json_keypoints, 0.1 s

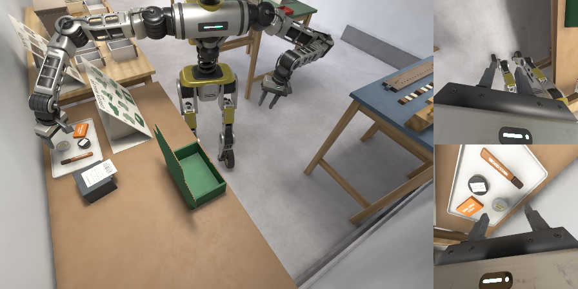R 287 -681 125, -12 -29 -95, 92 -40 1, 76. L 307 204 191, 1 -24 -97, -28 -93 23, 41. Base. Camera 960 -174 806, -60 15 -79, 20 98 3
{"right": {"points": [301.3, -645.8, 238.5, 242.6, -661.6, 124.3, 331.0, -700.3, 125.0]}, "left": {"points": [305.9, 232.9, 307.7, 298.3, 175.7, 198.2, 315.4, 232.3, 184.3]}, "base": [0.0, 0.0, 0.000]}

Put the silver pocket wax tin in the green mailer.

{"right": {"points": [276.8, -678.7, 216.3, 210.5, -688.7, 105.8, 289.0, -744.7, 105.7]}, "left": {"points": [306.0, 232.8, 307.6, 298.4, 175.6, 198.1, 315.5, 232.2, 184.2]}}
